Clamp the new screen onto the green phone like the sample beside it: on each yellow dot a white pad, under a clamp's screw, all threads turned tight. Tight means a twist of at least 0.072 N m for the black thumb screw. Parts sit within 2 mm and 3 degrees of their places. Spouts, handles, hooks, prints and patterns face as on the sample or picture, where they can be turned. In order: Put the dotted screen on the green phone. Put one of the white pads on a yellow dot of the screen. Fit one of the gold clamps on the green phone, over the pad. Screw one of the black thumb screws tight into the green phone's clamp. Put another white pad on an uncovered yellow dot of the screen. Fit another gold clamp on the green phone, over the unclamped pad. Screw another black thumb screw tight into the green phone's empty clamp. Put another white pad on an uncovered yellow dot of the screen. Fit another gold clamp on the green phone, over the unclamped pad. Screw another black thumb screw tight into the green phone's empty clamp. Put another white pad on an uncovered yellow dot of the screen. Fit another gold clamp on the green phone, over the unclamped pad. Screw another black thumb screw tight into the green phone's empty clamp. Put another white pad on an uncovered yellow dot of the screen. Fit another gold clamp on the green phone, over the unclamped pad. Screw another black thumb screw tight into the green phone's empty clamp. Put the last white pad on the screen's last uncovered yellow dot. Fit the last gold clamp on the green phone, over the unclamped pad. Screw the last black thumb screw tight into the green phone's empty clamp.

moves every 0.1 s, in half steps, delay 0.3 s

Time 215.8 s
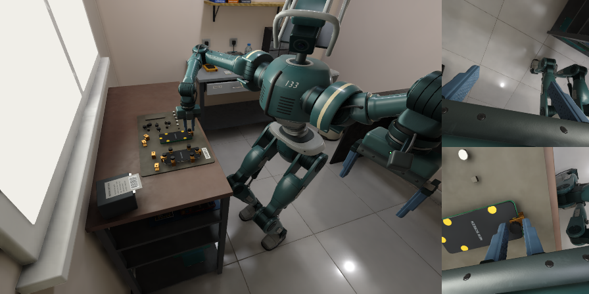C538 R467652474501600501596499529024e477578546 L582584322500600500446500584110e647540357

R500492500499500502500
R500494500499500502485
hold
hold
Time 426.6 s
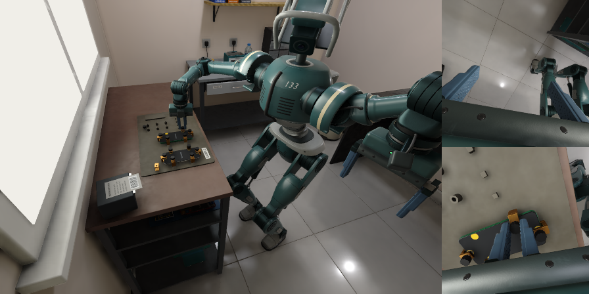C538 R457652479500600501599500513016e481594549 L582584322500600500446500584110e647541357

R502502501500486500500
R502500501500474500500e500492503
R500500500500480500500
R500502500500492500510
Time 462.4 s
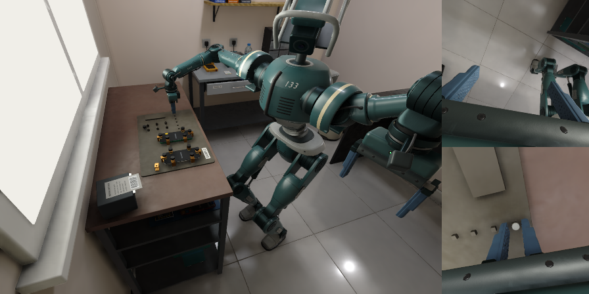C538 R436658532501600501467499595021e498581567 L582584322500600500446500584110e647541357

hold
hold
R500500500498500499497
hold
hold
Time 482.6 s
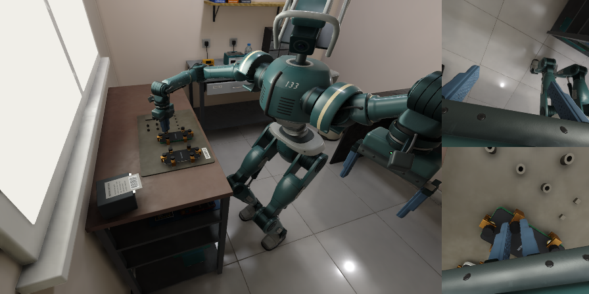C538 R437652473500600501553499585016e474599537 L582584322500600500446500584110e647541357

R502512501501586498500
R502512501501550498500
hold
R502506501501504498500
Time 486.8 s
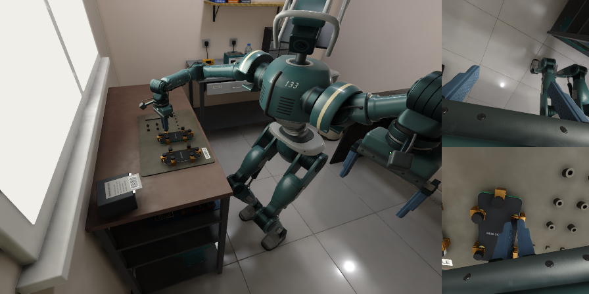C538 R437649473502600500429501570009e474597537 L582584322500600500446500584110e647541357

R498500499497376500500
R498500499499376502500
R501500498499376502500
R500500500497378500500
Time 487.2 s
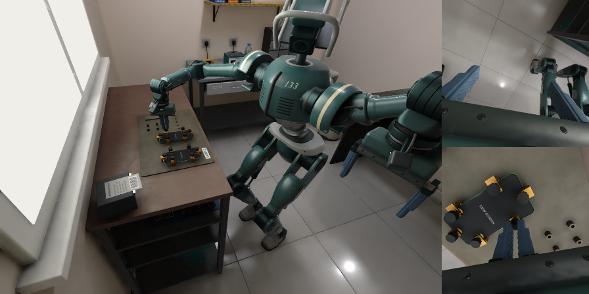C538 R437649473502600500401502488009e474596537 L582584322500600500446500584110e647541357

R500500500497378500500
R500500500499378502500
R502500501499376502500
R500500500497378500500
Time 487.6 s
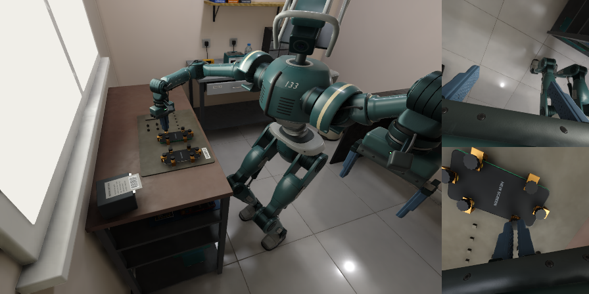C538 R437649473502600500448501415009e473595537 L582584322500600500446500584110e647541357

R500500500497394500500
R500502500499416502500e500492503
R500510503499450502500
R502518504500488500500
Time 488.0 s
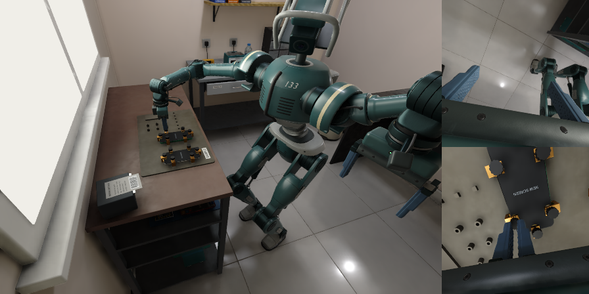C538 R437649473502600500533499406009e473595537 L582584322500600500446500584110e647541357

R502522504501530498500
R503526505501566498500
R503528505503596497500
R503528505504614495500
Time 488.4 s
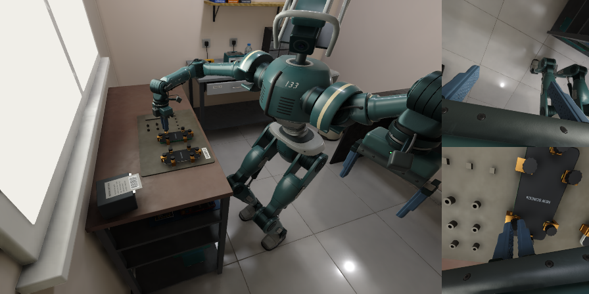C538 R437650473502600499567498426009e474594538 L582584322500600500446500584110e647541357

R503528505502624494500
R502528504502626494500
R502528504502626494500
R502528504504626495500
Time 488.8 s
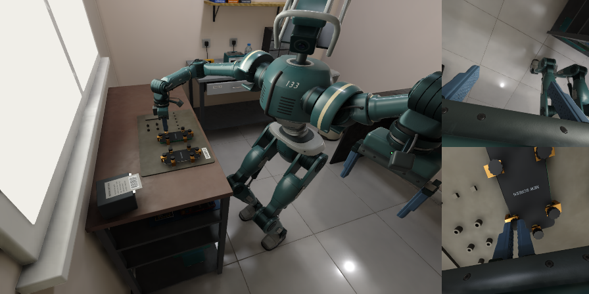C538 R437650473500600499511499401009e474595538 L583584322500600500446500584110e647541357

R502528504503626497500
R502528504503626497500
R502528504503626497500e502506501
R502528504504626495500e502504501
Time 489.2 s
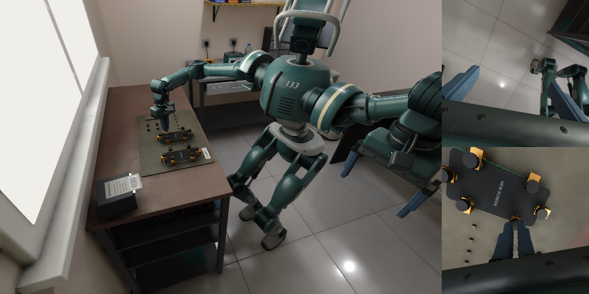C538 R437650473501600499430500429009e474596538 L583584322500600500446499584110e647541357

R502528504504626495500
R502528504504626495500
R502528504503626497500
R502528504503624497500
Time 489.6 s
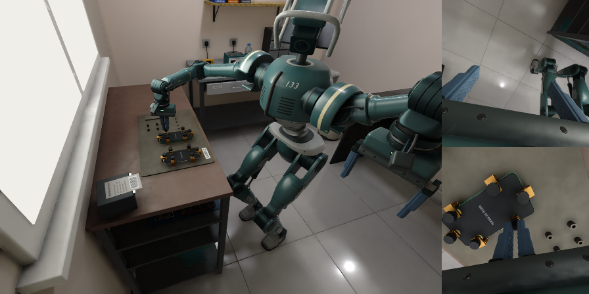C538 R437650473500600499401500511009e474596538 L583584322500600500446500584110e647541357

R501528506502626494500
R501528506502626494500
R501528506504626495500
R501528506504626495500
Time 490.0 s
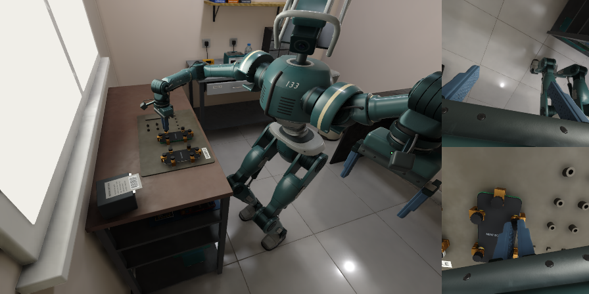C538 R437650473500600499446500584009e474597538 L583584322500600500446500584110e647541357

R501528506504626495500
R501528506504624495500
R501528506504624495500
R502528507504622495500
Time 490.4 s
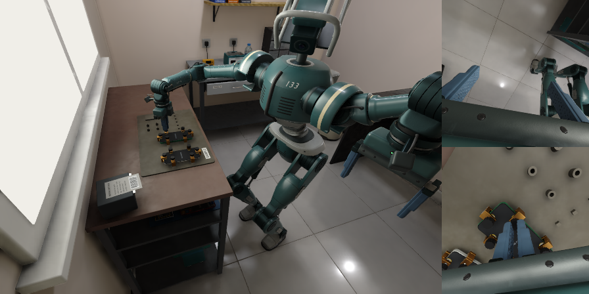C538 R437650473501600499533500594008e474599537 L583584322500600500446499584110e647541357

R502528507504610495500e503506503
R502526507504588495500
R500512503503552497500
R500498500503520497500
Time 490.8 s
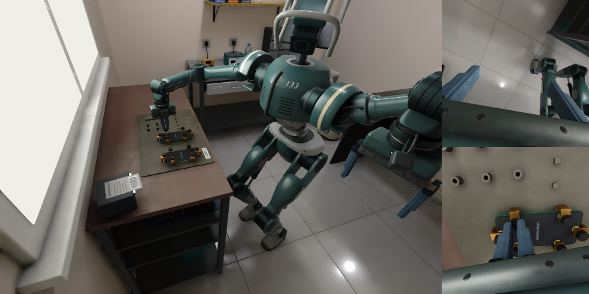C538 R437650473501600499594499535008e475600537 L583584322500600500446499584110e647541357

R500496500
R500496500
hold
hold
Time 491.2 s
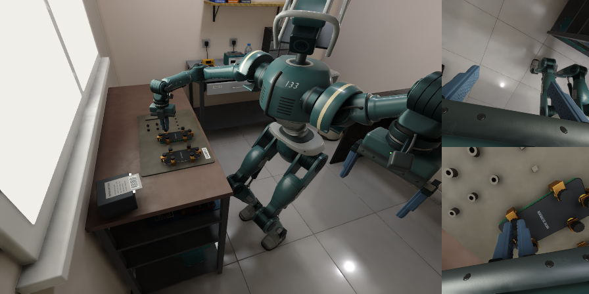C538 R437650473502600500600498495009e474600537 L582584322500600500446500584110e647541357

R498500499500468500500
R498498499499432502500
R500498500499404502500
R500500500499388502500
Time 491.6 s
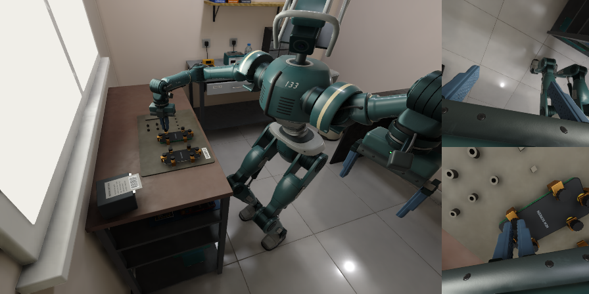C538 R437649473502600500600498494009e474600537 L582584322500600500446500584110e647541357

R500502500499380502500
R500502500497378500500
R500500500497378500500
R500500500499378502500
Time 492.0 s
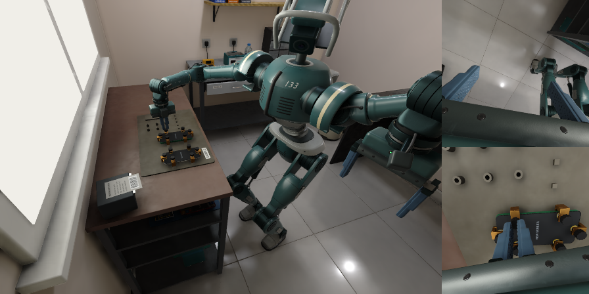C538 R437649473502600500584498555009e474599536 L582584322500600500446500584110e647541357

R500500500497376503500
R500500500496376502500
R500500500497376500500
R500500500499378502500
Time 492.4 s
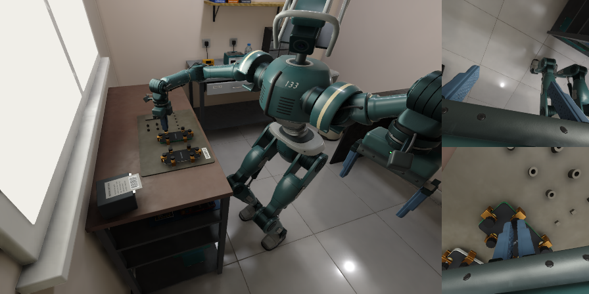C538 R437649473502600500510499599009e474598536 L582584322500600500446500584110e647541357

R500500500499378502500
R500500500499378502500e499488504
R500502500497378500500
R500500500497378500500
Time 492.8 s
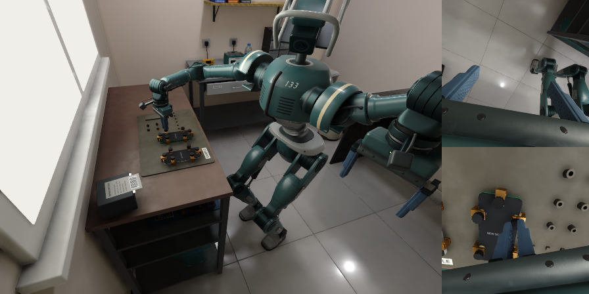C538 R437649473502600500428501569009e474598537 L582584322500600500446500584110e647541357

R500500500497378500500
R500500500497376503500
R500500500497378503500
R500500500499376502500
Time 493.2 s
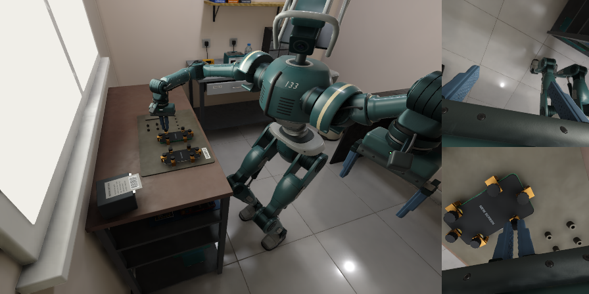C538 R437649473502600500401502488009e473596537 L582584322500600500446500584110e647541357

R500500500497378500500
R500502500497378500500
R500500500499378502500
R500500500499378502500
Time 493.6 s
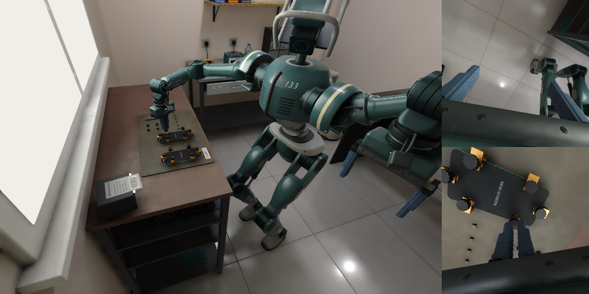C538 R437649473501600500448501415009e474595537 L582584322500600500446500584110e647541357

R500500500499394502500
R500502500499416502500
R500510503500452500500
R502520504500488500500
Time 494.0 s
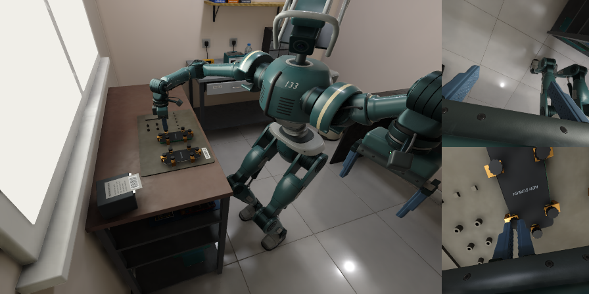C538 R437649473502600500533499406009e473595537 L582584322500600500446500584110e647541357

R502522504500530500500
R502526504501564498500e502504501
R503526503503594497500e500500500
R503526503504614495500e500506497
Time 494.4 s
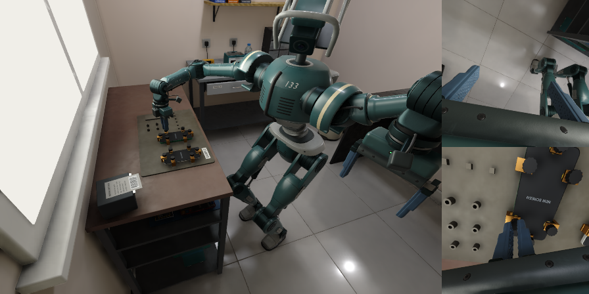C538 R437650473501600499566499425009e474595538 L582584322500600500446500584110e647541357

R503526503502624494500
R503526503501626496500
R503526503501626496500
R503526503503624497500
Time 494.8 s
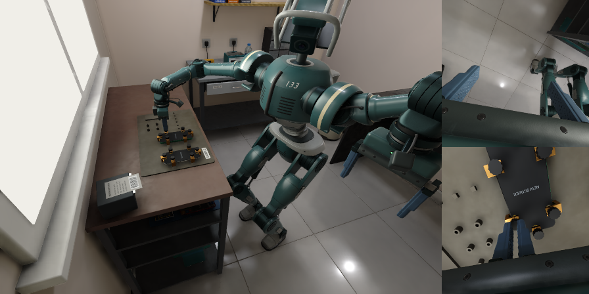C538 R437650473500600500511500401009e474595538 L582584322500600500446500584110e647541357

R503526503503624497500
R503528503503624497500
R503528503501626496500
R500528503501626496500
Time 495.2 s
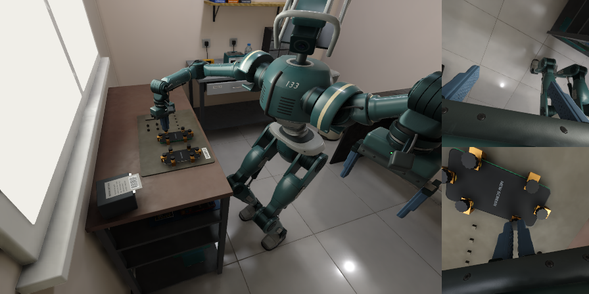C538 R437650473501600500429500429009e474596538 L582584322500600500446500584110e647541357

R500528503504626495500
R502528504504624495500
R502528504503624497500
R502528504503626497500
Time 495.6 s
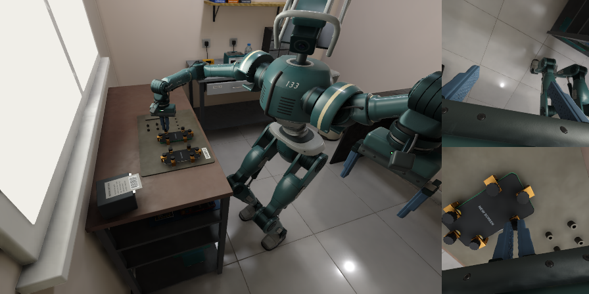C538 R437650473500600499401501511009e474597538 L583584322500600500446500584110e647541357

R500528503504626495500e501508498
R502528504502626494500e500506497
R502528504502626494500
R502528504504626495500
